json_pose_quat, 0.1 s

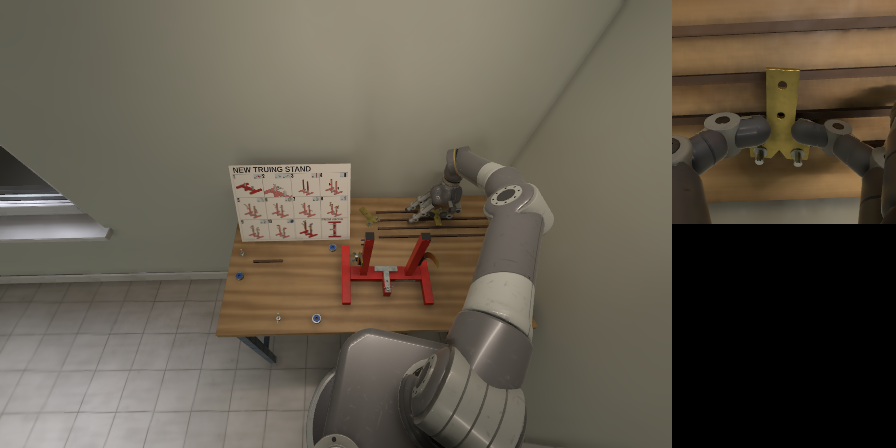R 747 -77 30, -10 -1 -100, -15 99 1, 16, tips 0 -23 158, 30 104 173, 0 16 160, -30 107 171. Base. Camera 9 172 980, 54 12 -83, 22 -98 0
{"arm": {"position": [0.747, -0.077, 0.030], "rotation": [0.048, 0.073, -0.996, 0.001], "gripper": 0.016, "thumb": [0.000, -0.023, 0.158], "index": [0.030, 0.104, 0.173], "middle": [0.000, 0.016, 0.160], "ring": [-0.030, 0.107, 0.171]}, "base": [0.000, 0.000, 0.000]}

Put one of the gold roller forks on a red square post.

{"arm": {"position": [0.739, -0.076, 0.044], "rotation": [0.093, -0.062, -0.994, -0.012], "gripper": 0.001, "thumb": [0.000, -0.013, 0.153], "index": [0.030, 0.108, 0.170], "middle": [0.000, 0.001, 0.152], "ring": [-0.030, 0.107, 0.170]}}
